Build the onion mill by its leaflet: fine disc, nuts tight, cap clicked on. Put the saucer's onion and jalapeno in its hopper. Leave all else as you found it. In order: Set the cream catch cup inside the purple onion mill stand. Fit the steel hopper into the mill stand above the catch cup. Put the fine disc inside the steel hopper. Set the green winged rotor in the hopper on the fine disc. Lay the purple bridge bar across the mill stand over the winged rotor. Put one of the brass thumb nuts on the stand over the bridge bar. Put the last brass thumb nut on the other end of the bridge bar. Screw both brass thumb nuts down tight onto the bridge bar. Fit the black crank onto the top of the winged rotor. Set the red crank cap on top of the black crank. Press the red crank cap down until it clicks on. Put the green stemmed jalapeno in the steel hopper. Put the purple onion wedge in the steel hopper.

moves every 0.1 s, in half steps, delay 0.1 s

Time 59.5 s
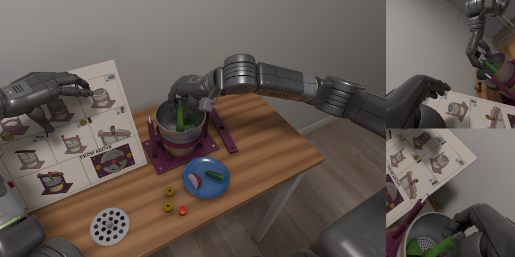C548 R494626377482598510416480551018t515530624i524564626m506562626r490543556l478541552e597609376 L433602352518587546432545442096t515512623i521394624m504394625r487393622l472396602e449610269

R506474498r500500504l500499504
R508462497r500500504l500500502
R509450495l500500502
R512444496500498500500r500500502
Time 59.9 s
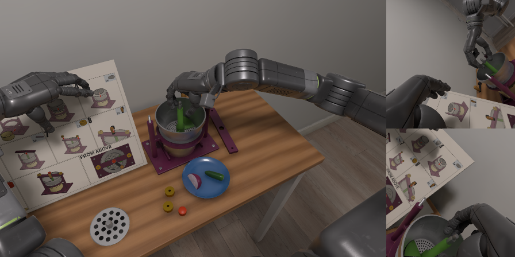C548 R495622377482598510416480551030t515524624i524569626m506570626r490541563l478540557e597607377 L433602352518587546432545442096t515512623i521394624m504394625r487393622l472396602e449610269

R513444497500496500500r500500502
R521454507500492500500l501500501e513470513
R531466516502488499500r500499501l501500501
R548480531500482497500
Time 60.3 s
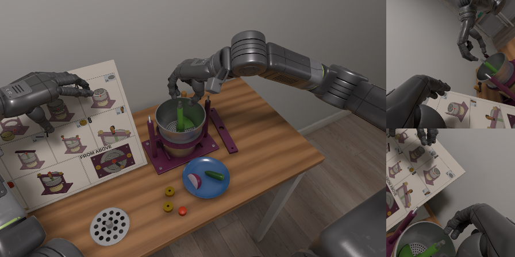C548 R497612377482598510415480549030t515524624i524569626m506570626r490541565l478540558e597602378 L433602352518587546432545442096t515512623i521394624m504394625r487393622l472396602e449610269

R562490543501474494500
R574500554499468493500
R576508557499464493500t500498500i500502500m500502500
R575520555498462491500t500493500i500507500m500507500
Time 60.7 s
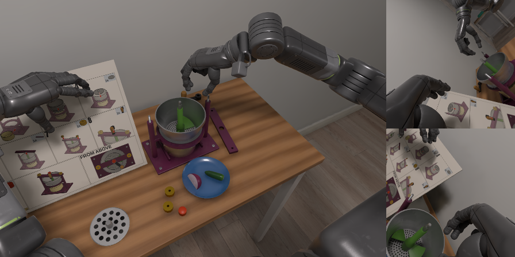C548 R507610384484598508408482535030t515524624i524569626m506570626r490540566l479540559e608600381 L433602352518587546432545442096t515512623i521394624m504394625r487393622l472396602e449610269

R571532554498460491500
R563550547498458491500
R552562540499458493500
R542570530499460493500
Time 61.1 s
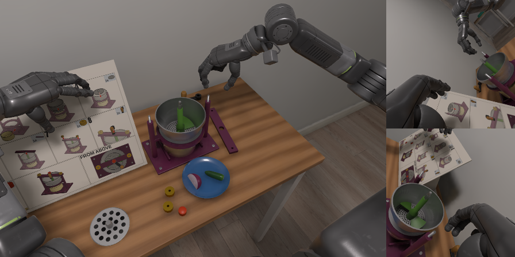C548 R521616394488599503401488510043t514518624i524576626m506576626r490540566l479540559e621602382 L433602352518587546432545442096t515512623i521394624m504394625r487393622l472396602e449610269

R532574523501462492500
R521576514501466492500
R511576507501470494500
R507568502499474496500
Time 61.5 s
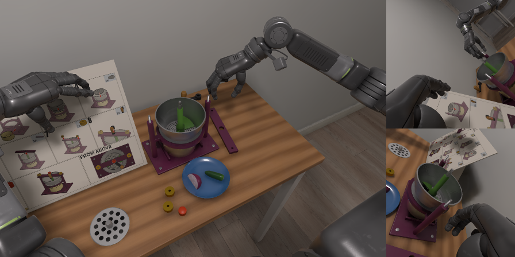C548 R527630399493600500401493485044t514518624i524576626m506577626r490540566l479540559e623607380 L433602352518587546432545442096t515512623i521394624m504394625r487393622l472396602e449610269

R506562501499478496500
R504552502502484496500
R503546500500488497500
R503540500
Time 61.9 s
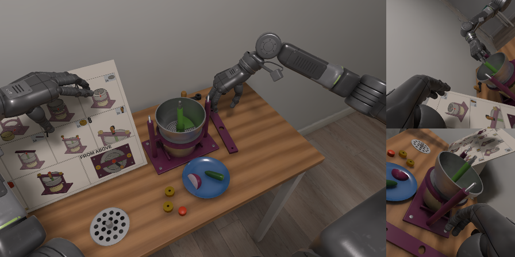C548 R528643400496600499404496471044t514518624i524576626m506577626r490540566l479540559e621611379 L433602352518587546432545442096t515512623i521394624m504394625r487393622l472396602e449610269

R503536500500496500500
R502526499
R502518499
hold
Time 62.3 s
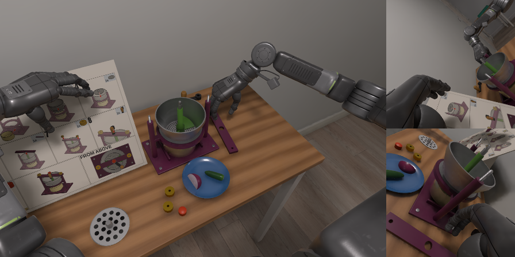C548 R528650400497600499406496467044t514518624i524576626m506577626r490540566l479540559e620614378 L433602352518587546432545442096t515512623i521394624m504394625r487393622l472396602e449610269

R502502499
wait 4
R502496499
hold
hold
hold
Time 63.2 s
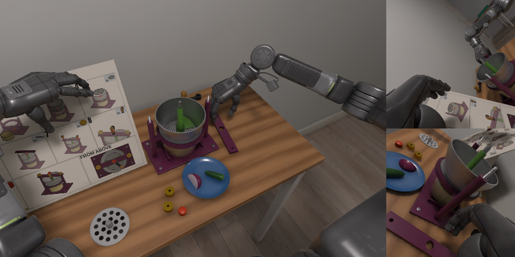C548 R528651400497600499405496468044t514518624i524576626m506577626r490540566l479540559e620615377 L433602352518587546432545442096t515512623i521394624m504394625r487393622l472396602e449610269

R502506499
R502518499e502500499
R502530499
R503536500
R502538499
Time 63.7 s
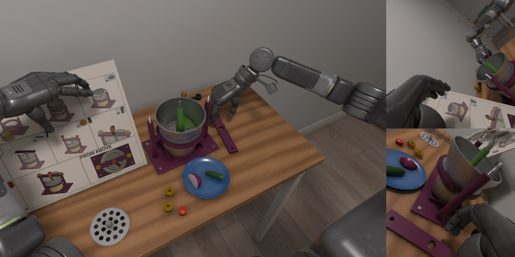C548 R527654400497600499405496468044t514518624i524576626m506577626r490540566l479540559e620615377 L433602352518587546432545442096t515512623i521394624m504394625r487393622l472396602e449610269

R502538499t501504500i500496500m500496500
R502530499t501506500i500494500m500494500
R502526499t500506500i500494500m500494500
Rt500505500i500493500m500494500
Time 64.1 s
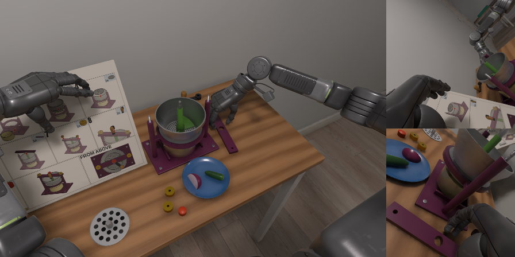C548 R527661399497600499405496468037t515521624i524573626m506573626r490540566l479540559e619618376 L433602352518587546432545442096t515512623i521394624m504394625r487393622l472396602e449610269

Rt500504500i500493500m500494500
Ri500498500m500494500
Rt500505499m500494499
Rt500502499i499496499m500498499
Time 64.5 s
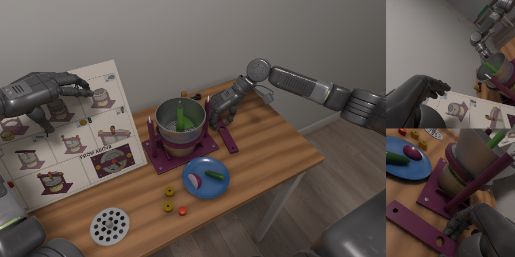C548 R527663399497600499405497468028t515523625i524566626m506566626r490540566l479540559e619618375 L433602351518587546432545442096t515512623i521394624m504394625r487393622l472396602e449610269

Rt500509498i499493498m500496498r500500499
Rt500516497i499491498m500494497r500500497l500500497
Rt501520495i499491498m500492497
R503496498r500500497
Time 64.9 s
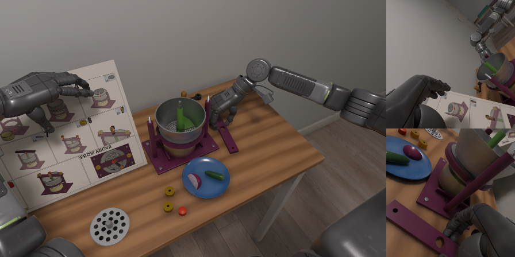C548 R527663400497600499405497468026t516523624i524564625m506564625r490540565l479540558e619618375 L433602352518587546432545442096t515512623i521394624m504394625r487393622l472396602e449610269

R502484499r500500497l501501498
R502468499i499491497l501501498
R503454500500504500500r500500497l501501498
R503450498500506500500l500500498
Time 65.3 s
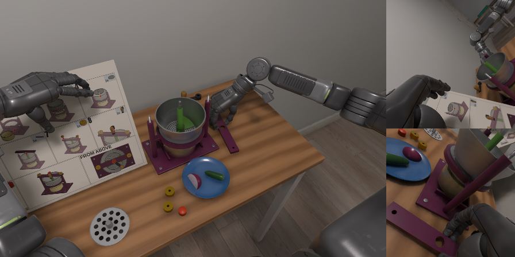C548 R527661400497600499405497468025t515525624i524564626m507564625r490540561l479540555e619618376 L433602352518587546432545442096t515512623i521394624m504394625r487393622l472396602e449610269

R502446499500512500500r500501497l500500498
R500444497500516500500
R500440497500520500500r500501498l500501498
R499434496498524501500
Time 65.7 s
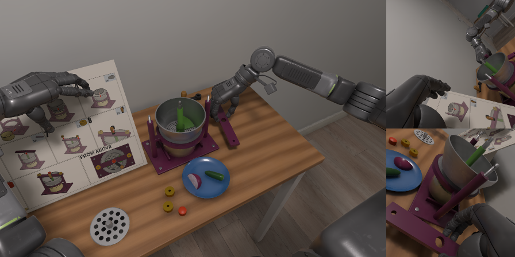C548 R527651399497600499403497474025t515525624i524564625m507564625r490541558l479541552e621614377 L433602352518587546432545442096t515512623i521394624m504394625r487393622l472396602e449610269

R499426498500526500500
R499424496500528500500r500501499
R500422497500528500500
R500424497500528500500e503464513
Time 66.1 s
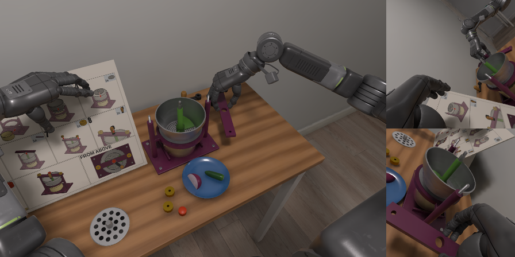C548 R526638399497600500400497491025t515525624i524564625m507564625r490541557l478542551e622610379 L433602352518587546432545442096t515512623i521394624m504394625r487393622l472396602e449610269

R499422498500528500500r499502499e498460514
R498424497500528500500
R494422492500530500500
R490418487500534500500
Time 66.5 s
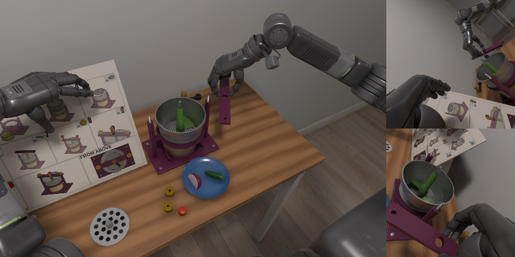C548 R526624399497600500400497509025t515525624i524564625m507564625r490543556l478542551e623603382 L433602352518587546432545442096t515512623i521394624m504394625r487393622l472396602e449610269

R479414481500538500500
R470412475500540500500
R461416467498544501500
R454424462500544500500
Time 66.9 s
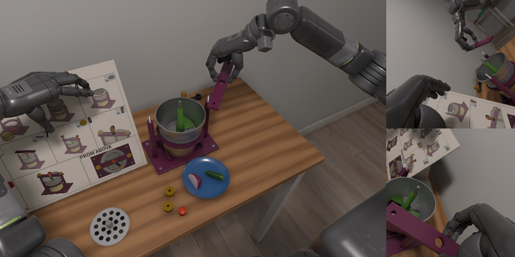C548 R522608396497600501406497533025t515525624i524564625m507564625r490543555l478542551e617595383 L433602352518587546432545442096t515512623i521394624m504394625r487393622l472396602e449610269

R448442457500546500500t503518495
R441462455500546500500
R439490456500546500500
R439512459500544500500
